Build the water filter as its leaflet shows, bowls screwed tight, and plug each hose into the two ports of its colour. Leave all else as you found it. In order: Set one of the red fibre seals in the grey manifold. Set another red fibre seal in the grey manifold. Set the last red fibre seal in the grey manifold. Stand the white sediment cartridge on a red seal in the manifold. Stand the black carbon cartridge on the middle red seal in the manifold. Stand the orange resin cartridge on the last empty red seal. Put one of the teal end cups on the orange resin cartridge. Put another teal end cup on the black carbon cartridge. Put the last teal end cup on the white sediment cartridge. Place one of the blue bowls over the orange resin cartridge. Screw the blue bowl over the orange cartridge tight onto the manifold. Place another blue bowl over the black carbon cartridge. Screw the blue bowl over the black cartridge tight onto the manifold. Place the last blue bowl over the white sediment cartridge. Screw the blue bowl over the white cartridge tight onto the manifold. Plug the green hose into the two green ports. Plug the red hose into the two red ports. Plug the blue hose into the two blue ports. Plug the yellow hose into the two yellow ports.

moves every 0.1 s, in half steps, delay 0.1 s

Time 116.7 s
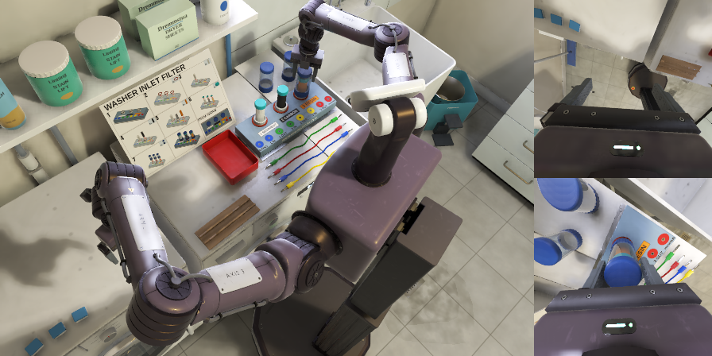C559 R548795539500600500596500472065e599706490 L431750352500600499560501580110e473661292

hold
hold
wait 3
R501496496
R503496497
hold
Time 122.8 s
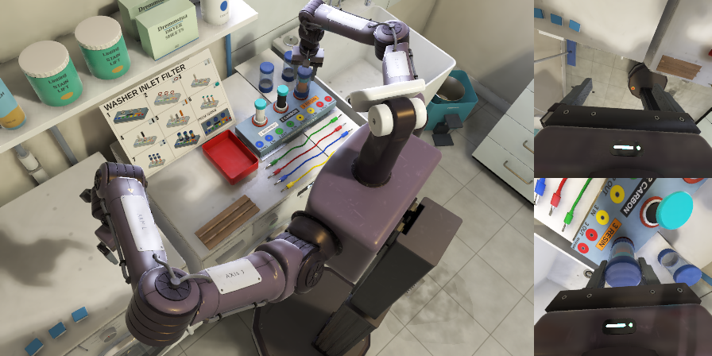C559 R548795539499600500401500517054e599705490 L431750352500600499560500580110e473661292

R501498498500606500500e492500500
R501498498500606500500
R501498498500606500500e492500500
R501498496500606500500
R501498496500606500500e491500502
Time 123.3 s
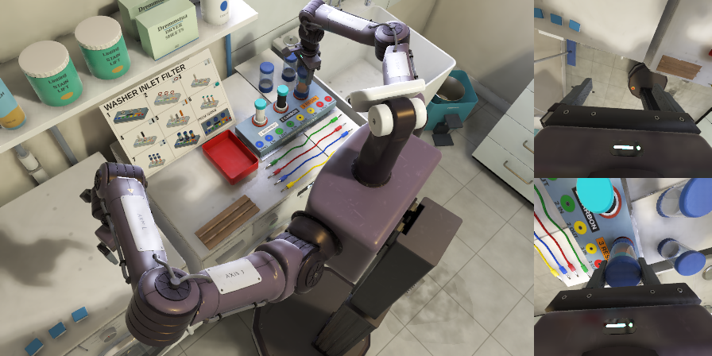C559 R548795539499600500462500593054e599705490 L431750352500600499560500580110e473661292

R501498496500606500500
R501498496500606500500
R501498496500608500500e489500501
R501498496500606500500
R501498496500606500500e489500501
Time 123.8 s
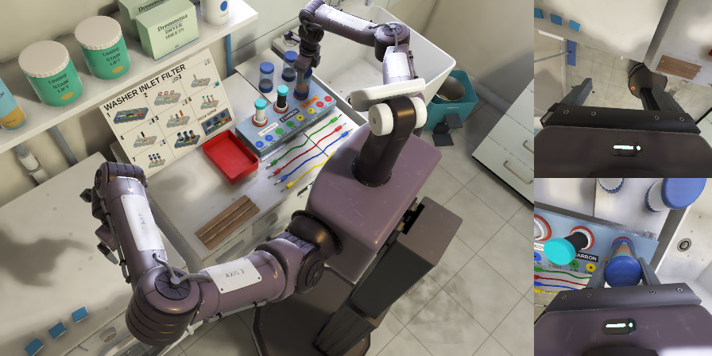C559 R548796539500600501559500581054e599705490 L431750352500600499560500580110e473661292

R501498496500606500500
R501498496500606500500e490500499
R501498496500602500510
R501498496500576500509
R501498496500544500500
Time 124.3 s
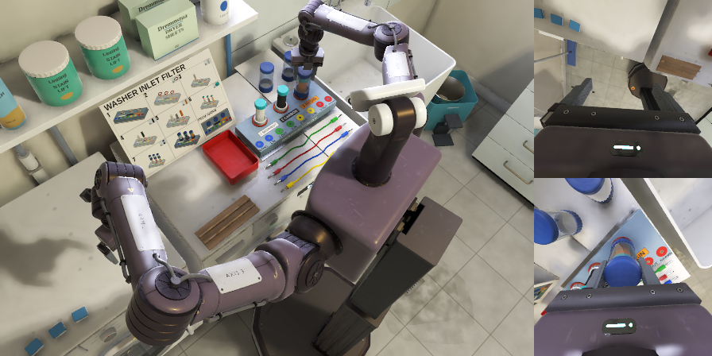C559 R548796539500600500600500494054e598706490 L431750352500600499560501580110e473661292

R501498496500520500500
hold
hold
hold
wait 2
R501498498500454500500
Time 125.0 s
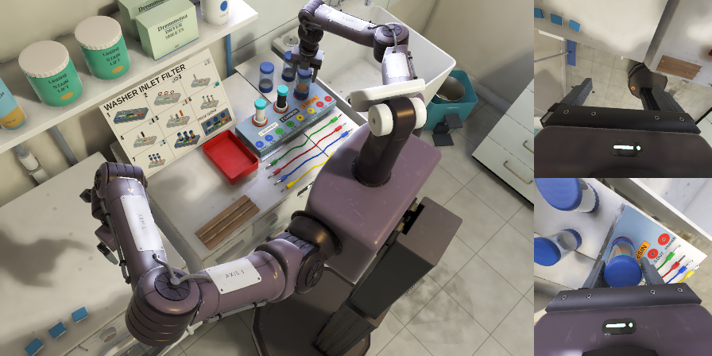C559 R548796539501600500596499473063e598707489 L431750352500600499560500580110e473661292

R501498498500410500500
R501498498500396500500
R501498496500394500500
R501498496500392500500e489484501
R503498497500394500500
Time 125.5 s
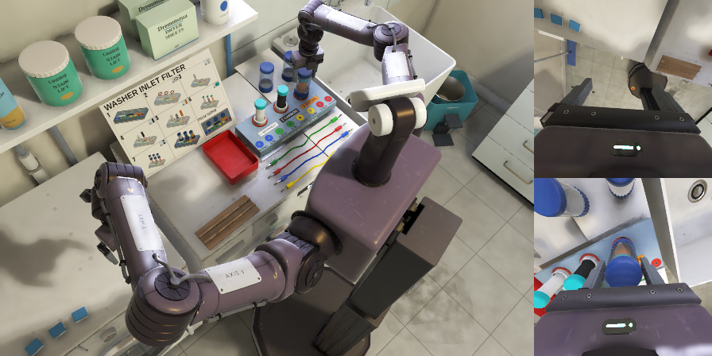C559 R548796539500600500589500546063e598705490 L431750352500600499560500580110e473661292

R501496498500394500500
R501498498500394500500
R501498498500394500500
R503498497500394500500
R503498497500394500500e489482501
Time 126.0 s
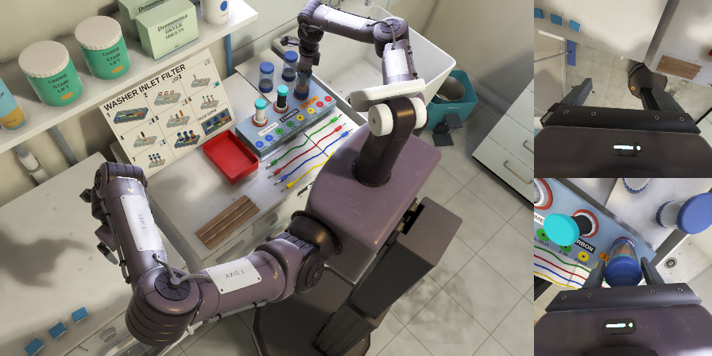C559 R548796539500600500508500600063e597702490 L431750352500600499560500580110e473661292

R501498496500394500500
R501496496500394500500
R501498498500394500500
R501498498500392500500
R501498498500392500500e495502503
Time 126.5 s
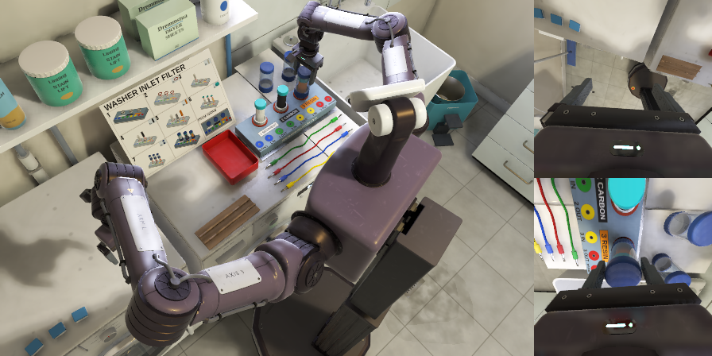C559 R548796539500600500419500559063e596698490 L431750352500600499560500580110e473661292

R503498497499394502500
R505500497500396500500e496506501
R501498498500394500500
R501498496500394500500e494502500
R501496498500394500500
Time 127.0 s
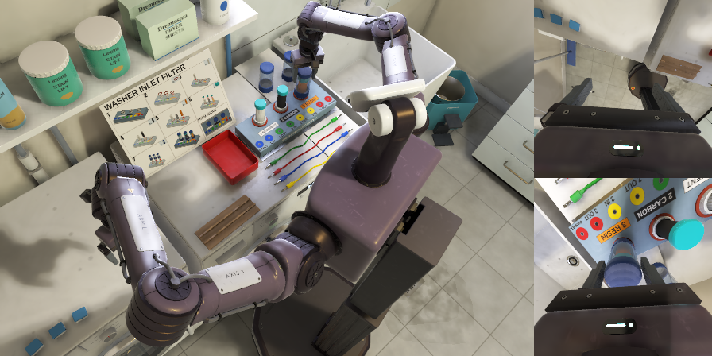C559 R548796539500600499408500462063e596698490 L431750352500600499560500580110e473661292

R503498497500394500500e494502500
R501496498499392502500
R503498497500394500500e489502501
R501498498500394500500
R503500497500394500500e496504501
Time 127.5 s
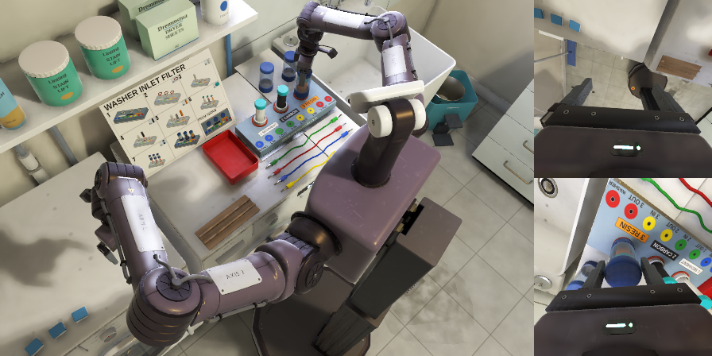C559 R547795539500600500484500401063e596698489 L431750352500600499560500580110e473661292

R501498498500394500500
R501496498500398500477
R501496498500424500500
R503498497500456500500
R501498496500480500500
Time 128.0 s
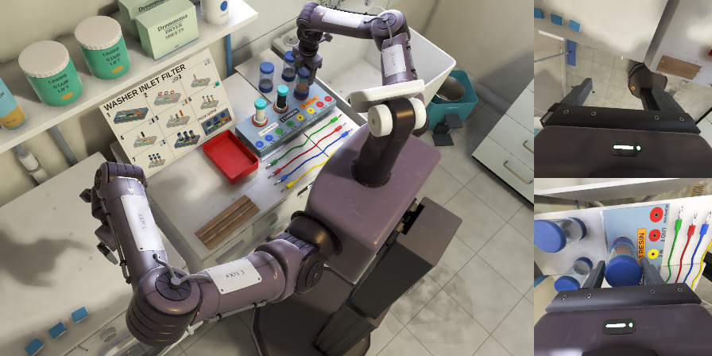C559 R548796540501600500569500428063e595696489 L431750352500600499560500580110e473662292

hold
hold
hold
hold
R501498498500546500500
R501498498500592500500
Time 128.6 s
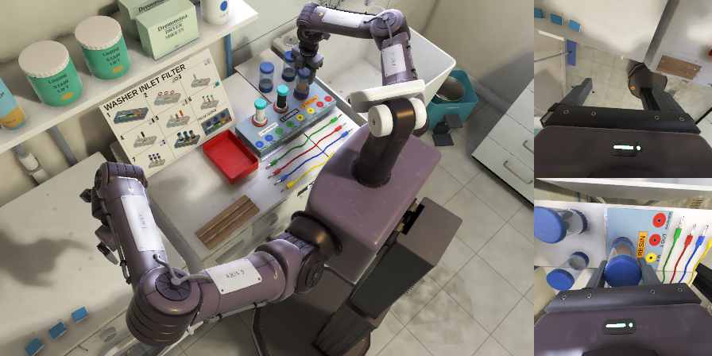C559 R548796539501600500575499434055e595696489 L431750352500600499560500580110e473662292

R501498498500606500500
R501498498500606500500
R501498496502608501500
R501498496502608501500
R501498496500606500500
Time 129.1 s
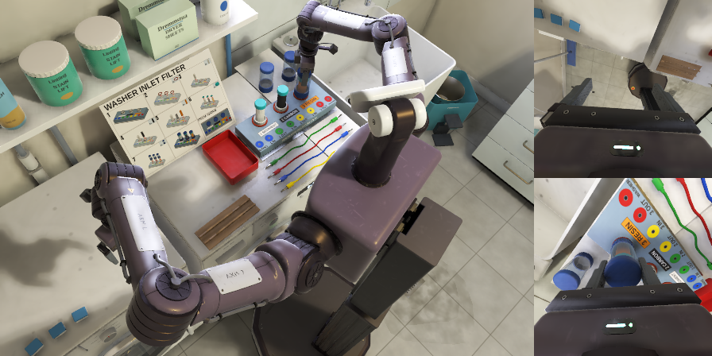C559 R548796539500600499489499401055e597700490 L431750352500600499560500580110e473662292

R501498496500606500500
R501498496500606500500
R501498496500606500500e493506502
R501498496500608500500
R501498496500608500500
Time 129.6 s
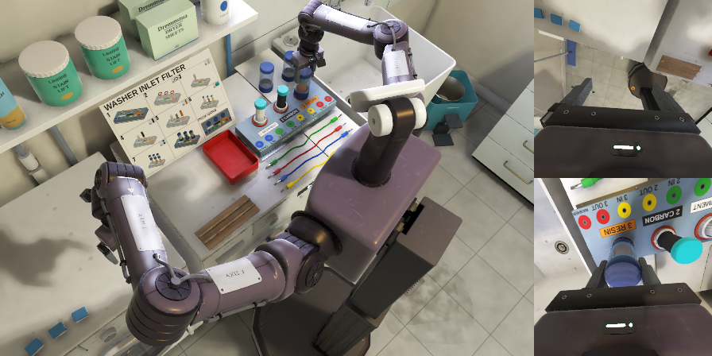C559 R548796539500600499410499457055e598704490 L431750352500600499560500580110e473661292

R501498496500606500500
R501498496500606500500
R501498496500608500500e491502503
R501498496500608500500
R501498496500606500500e489500503
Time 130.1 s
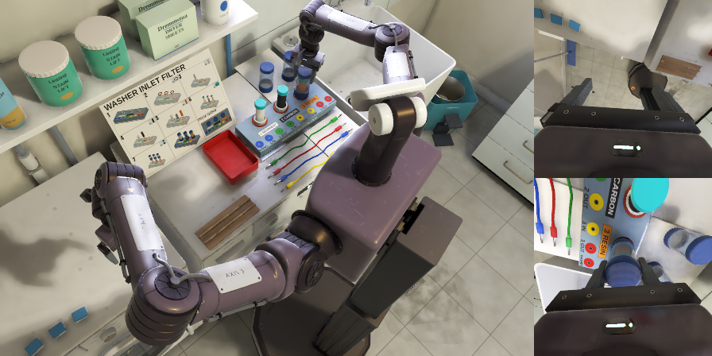C559 R548796539499600500416499555055e599706489 L431750352500600499560501580110e473661292

R501498496500606500500
R501498496500608500500
R501498496500608500500e489500503
R501498496500606500500
R501498496500606500500e489502503
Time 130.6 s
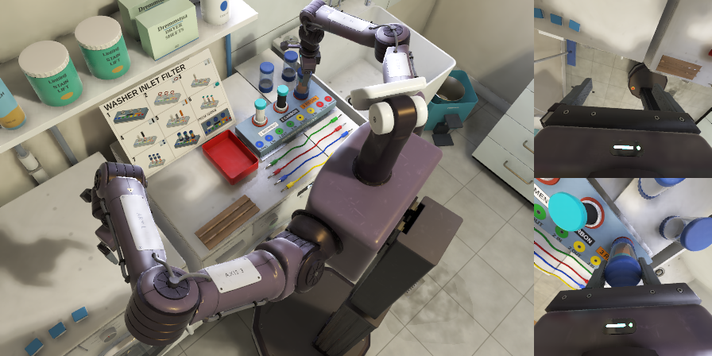C559 R548796539500600501503499600055e599706489 L431750352500600499560500580110e473661292

R501498498500608500500e487498500
R501498498500608500500
R501498498500606500500e487502500
R501498498500606500500
R501498498500608500500e487504500
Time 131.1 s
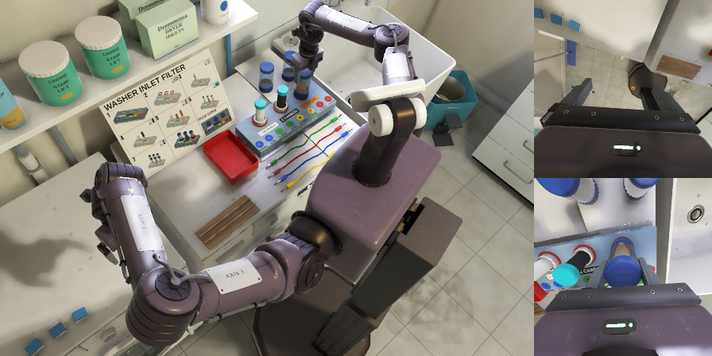C559 R548797539500600501587499550055e599706489 L431750352500600499560500580110e473661292

R501498498500602500510
R501498498500576500508
R501498498500544500500
R501498498500520500500
hold
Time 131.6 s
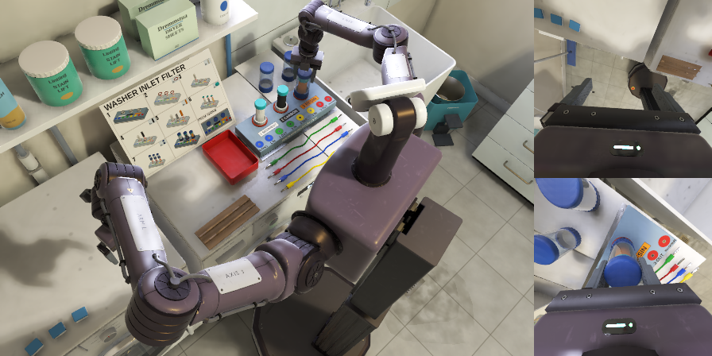C559 R548797539501600500597499474059e598708489 L431750352500600499560500580110e473661292

hold
hold
hold
R501498496500456500500
R501498496500410500500
R501498496500394500500
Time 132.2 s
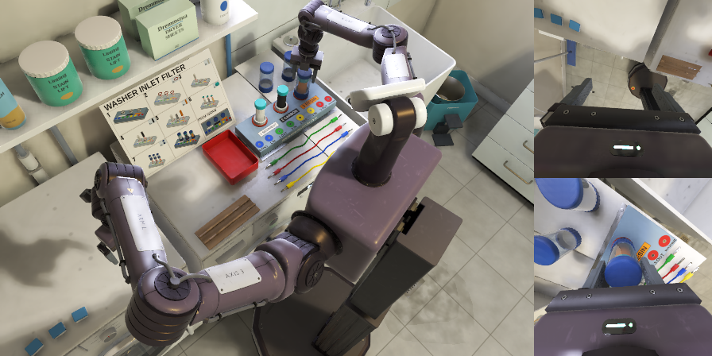C559 R548797539501600500599499485063e598708489 L431750352500600499560500580110e473661292

R502498499500394500500e489486503
R502498499500394500500
R501496498500394500500
R501498496500394500500
R501498496500394500500
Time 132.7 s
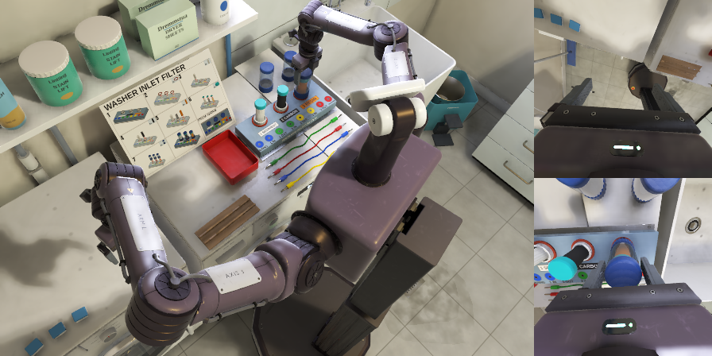C559 R548797540500600500565500576063e598705490 L431750352500600499560500580110e473661292

R503498497500392500500e491486503
R501498498500392500500
R501498498500394500500
R501498496500394500500
R501498496500394500500
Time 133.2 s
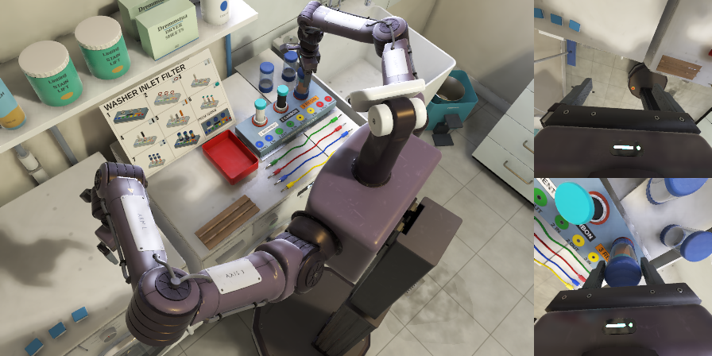C559 R548797539500600500469500595063e597702490 L431750352500600499560500580110e473661292

R501498496500394500500e485484500
R502498499500394500500
R502498499500394500500
R501498496500394500500e495506503
R501496498499394502500
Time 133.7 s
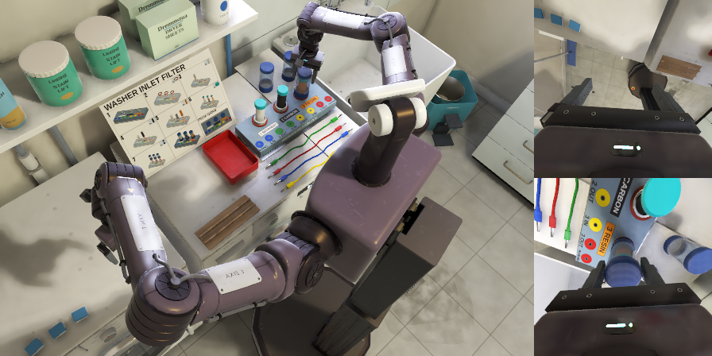C559 R548797539500600500403500524063e596698490 L431750352500600499560500580110e473661292

R505500497500394500500e492506500
R501498498500392500500
R501498496500394500500e493502502
R501496498500394500500
R503500497500394500500e494502500
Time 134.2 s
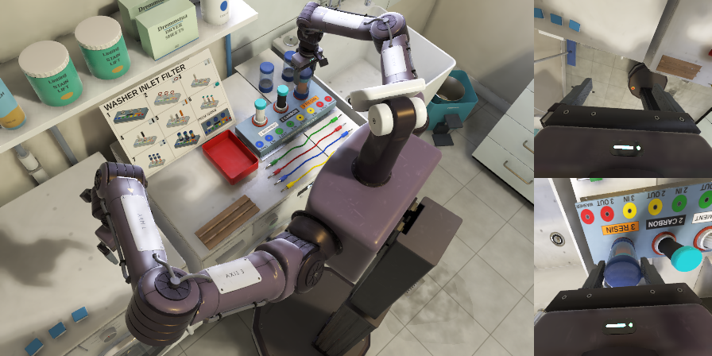C559 R547797539500600500429500430063e596699490 L431750352500600499560500580110e473661292

R501498498499394502500
R503498497500394500500e496504501
R501494498500392500500
R503500497500394500500
R501498498500398500477
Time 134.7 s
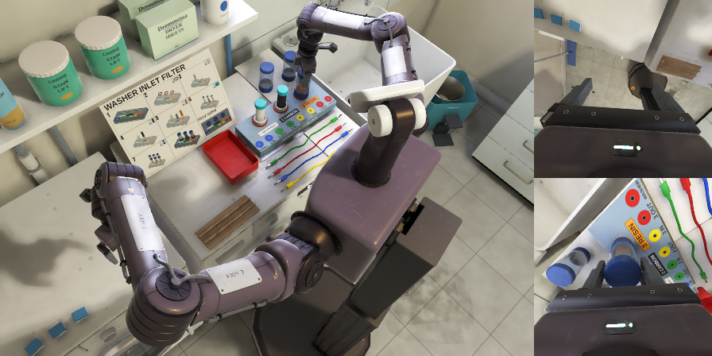C559 R548797539501600500523499403063e596698490 L431750352500600499560501580110e473662292

R501498496500426500500
R501496496500456500500
R501498498500480500500
R501498498
hold
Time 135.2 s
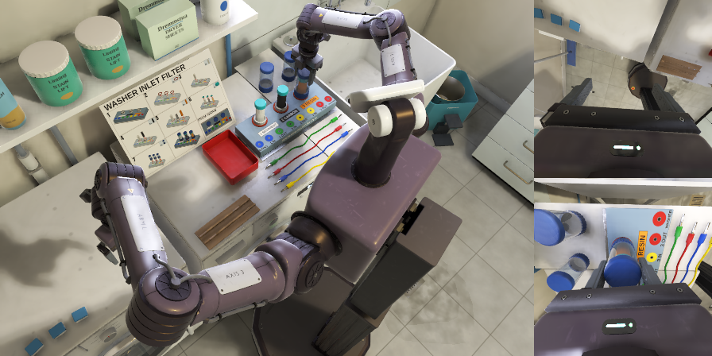C559 R548797539501600500574499432055e595696489 L431750352500600499560500580110e473662292

R502498499500500500500
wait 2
R501498498500546500500
R501500498500592500500
R501500498500608500500
R502500499500608500500
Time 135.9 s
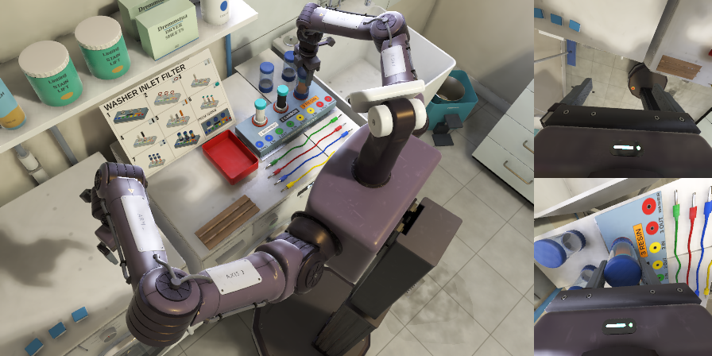C559 R548797539501600500537499407055e595698489 L431750352500600499560500580110e473662292

R503500497500608500500
R503500497500610500500
R501500496500610500500
R501500496500608500500e493508502
R501500496500608500500
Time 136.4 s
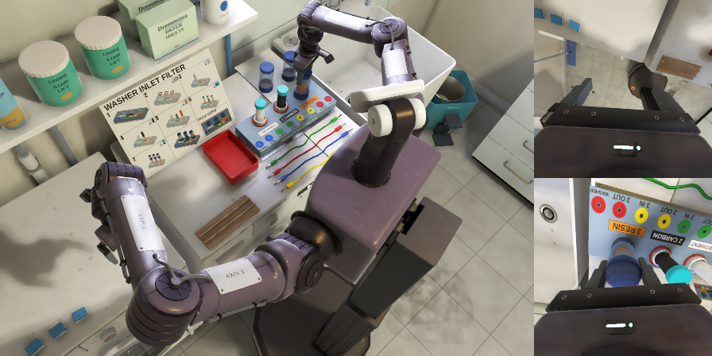C559 R548797539500600499439499421055e597702490 L431750352500600499560501580110e473662292

R501500496500608500500
R501500496500608500500
R501500496500608500500
R501500496500608500500
R501500496500608500500
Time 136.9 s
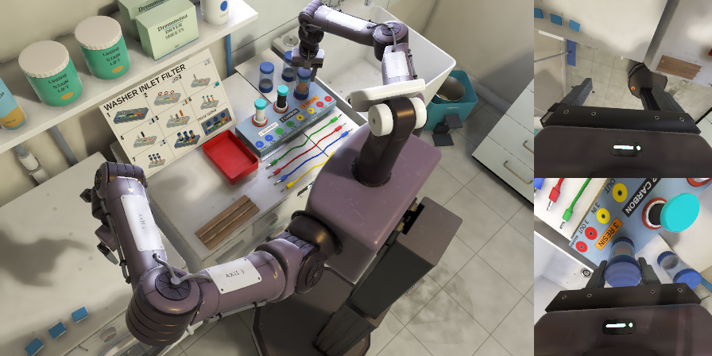C559 R548797540499600500401499512055e598705490 L431750352500600499560500580110e473661292

R501500496500610500500
R501500496500610500500e491502502
R501500496500608500500
R499500496500608500500e489504503
R499500496500610500500e489496501
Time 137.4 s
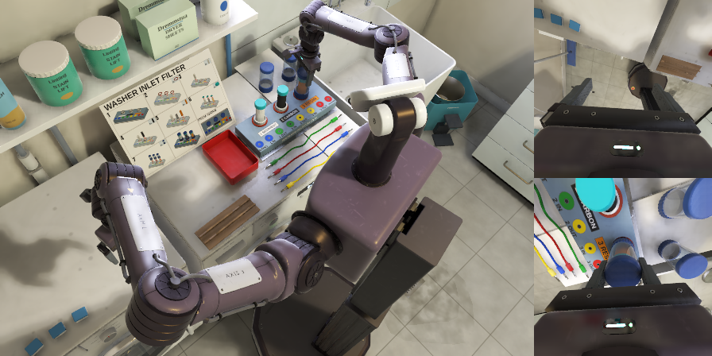C559 R548797539499600500460500592055e599707489 L431750352500600499560500580110e473661292

R499498496500608500500
R499500498500608500500
R501500498500608500500e490502499
R501500498500608500500
R501500498500610500500e487498502
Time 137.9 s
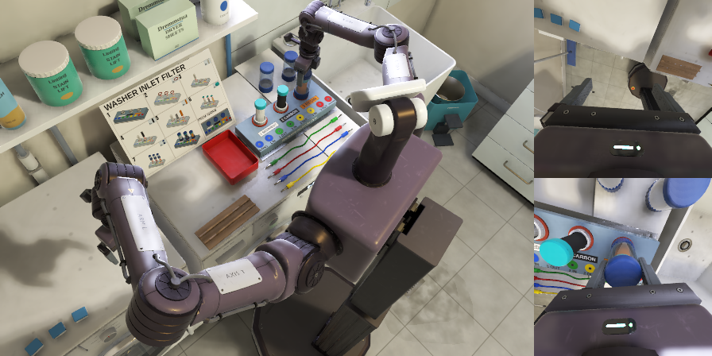C559 R548797539500600501559500581055e599707489 L431750352500600499560500580110e473661292

R501500498500610500500
R501498498500604500500
R501498496500572500500
hold
hold
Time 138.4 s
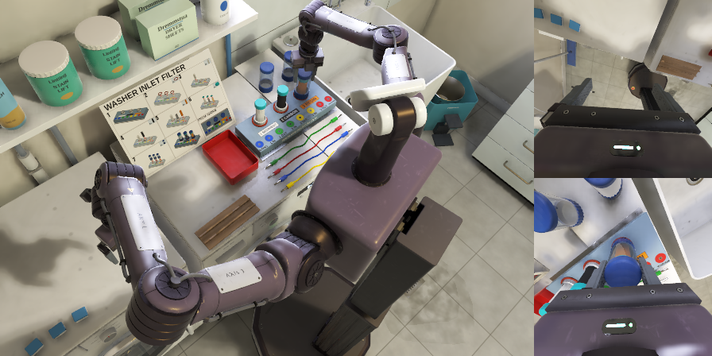C559 R548797539500600500599500517055e598708489 L431750352500600499560501580110e473661292

hold
R501498498500506500515
hold
hold
hold
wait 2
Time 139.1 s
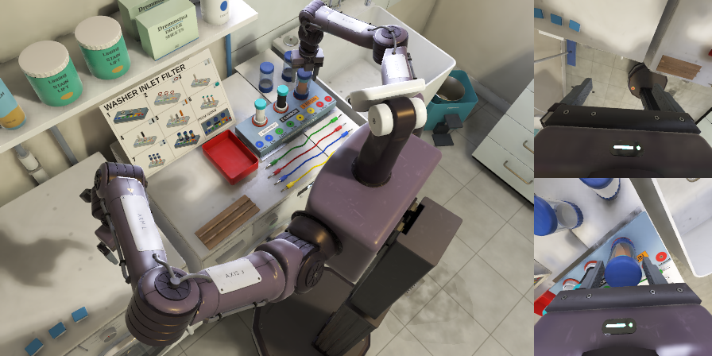C559 R548797539500600500599500515070e598708489 L431750352500600499560500580110e473661292

R501494496
R501476496e496482499
R501452498502500501500e499466504
R498428508508492500500e504456499
R491418516512486501500e502452499
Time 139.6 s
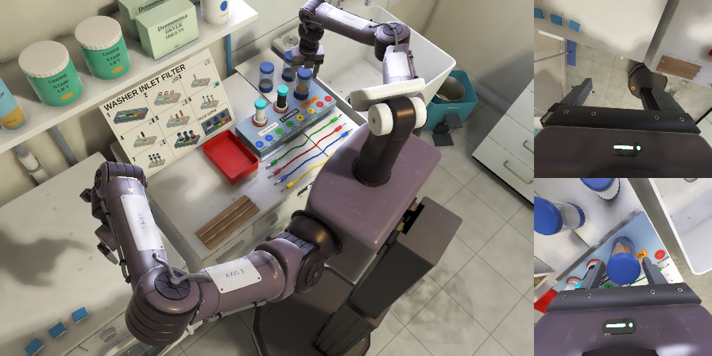C559 R547792540500600500599500514070e599704490 L431750352500600499560501580110e473661292

R468436524516482503500e482456499
R445464530520478504500e463470499
R430492531519476506500e452490500
R423512529519476508500
R422524525521474508500
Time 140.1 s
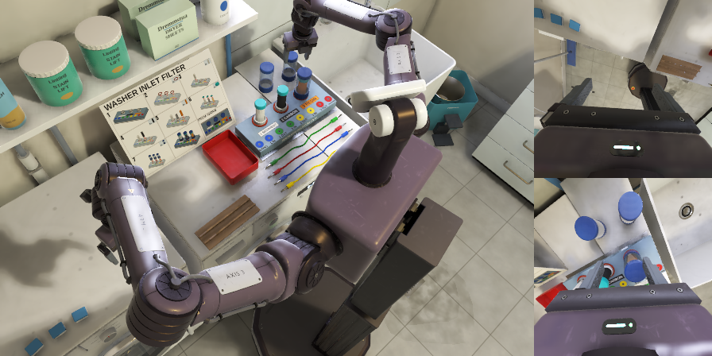C559 R536779547495599515595500532070e595695489 L431750352500600499560500580110e473661292

R422528523520476510500
R429536521518480510500
R439542517512484508500
R461542511507492504500
R484534506
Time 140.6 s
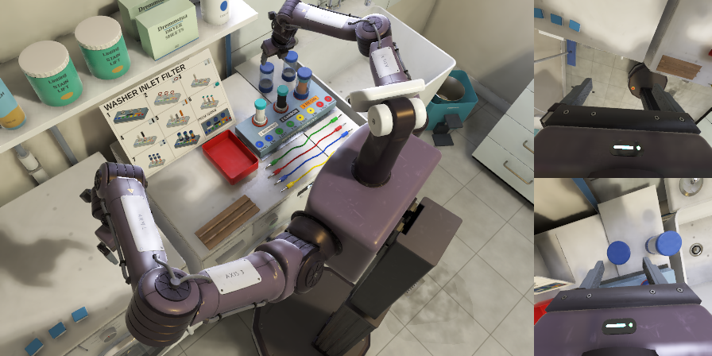C559 R516789554483594528586500550070e583701489 L431750352500600499560500580110e473661292

R498518501
R502504499
hold
hold
R500518500
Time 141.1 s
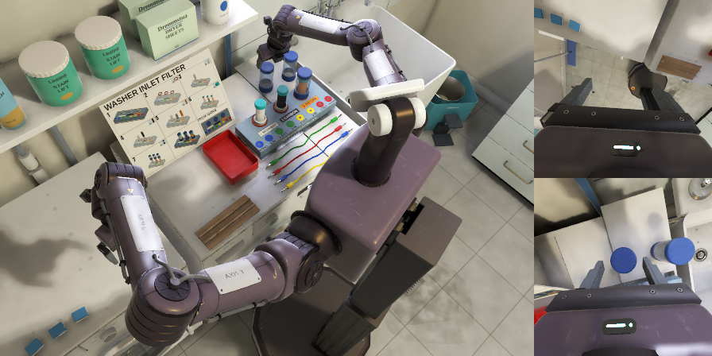C559 R513794555483594530586500551070e580704488 L431750352500600499560500580110e473661292

R499538504
R499546504
R499544504
R499538502
R501528502
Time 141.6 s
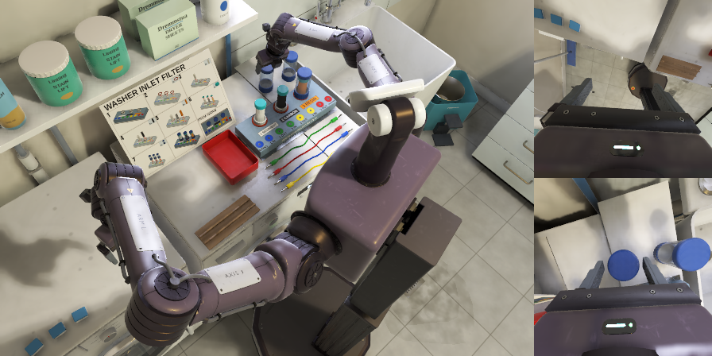C559 R513803557483594529586500551070e575710487 L431750352500600499560500580110e473661292

R502514499
hold
hold
R502498499500500500470
hold
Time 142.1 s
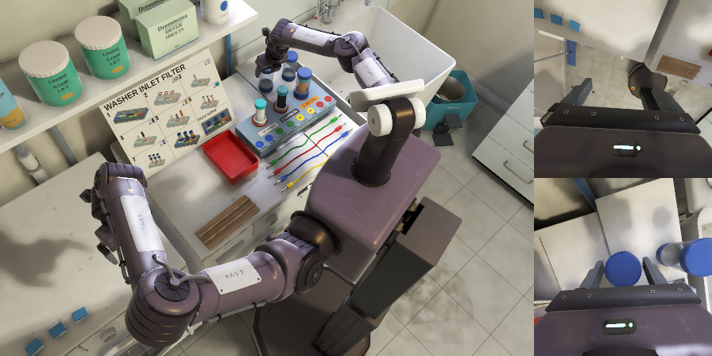C559 R512808557483594530586500551070e573713486 L431750352500600499560500580110e473661292

hold
hold
hold
hold
hold
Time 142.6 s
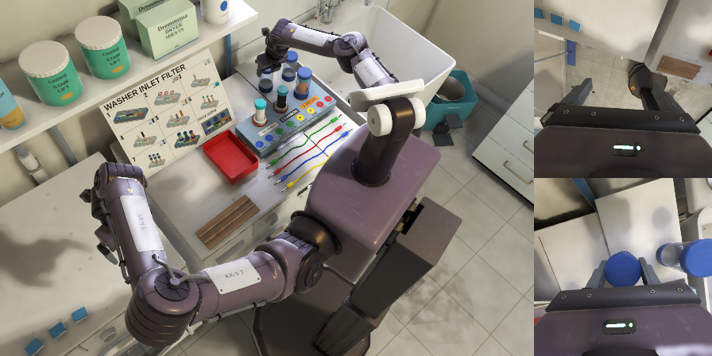C559 R512808557483594529586500551055e572713486 L431750352500600499560500580110e473661292

hold
R503494497
R504474495
R504448493500498500500
R505426483500488500500
R508412473500478500500e544444513
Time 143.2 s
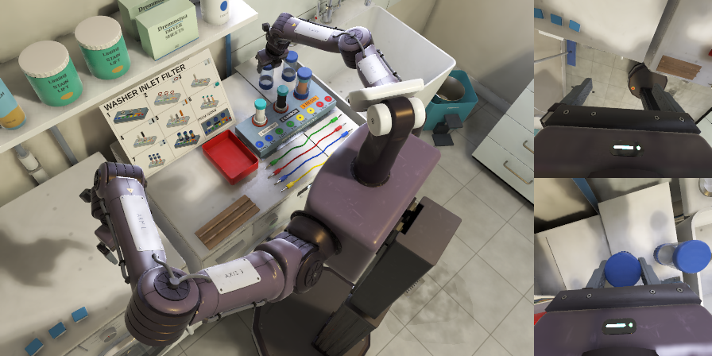C559 R512800557482594529585500553054e575710487 L431750352500600499560500580110e473661292

R510410465500472500500e549444510
R511418462500468500500e544458505
R509428461500466500500e541468502
R511434457500466500500e540472499
R514436452500466500500e540472497
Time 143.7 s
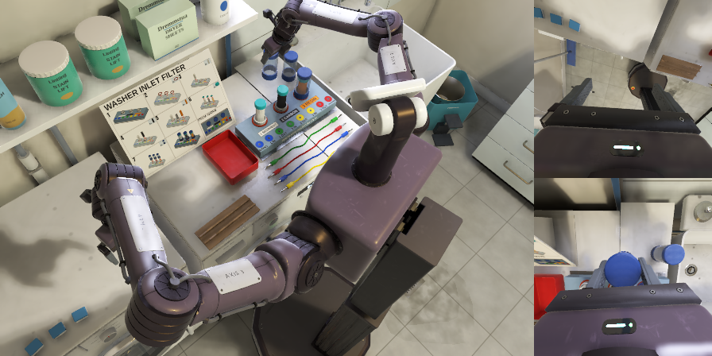C559 R515778547474594523566500575054e591696489 L431750352500600499560500580110e473661292

R520442447498468499500
R526450439498468499500
R533458431500468500500
R539476426500472500500
R541494431500478500500
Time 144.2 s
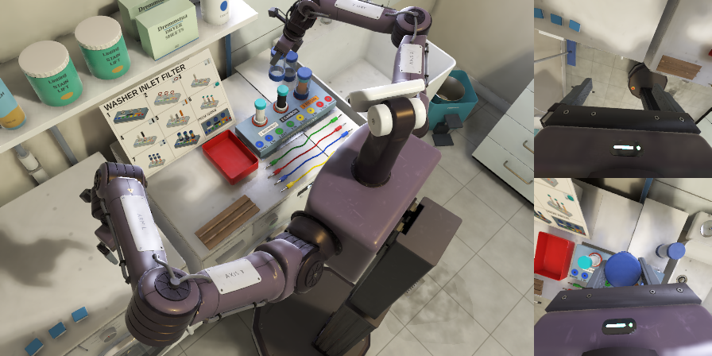C559 R521765531468594515540499592054e608692488 L431750352500600499560500580110e473661292

R530514455498488499500
R515526477498496499500
R505520491
hold
hold
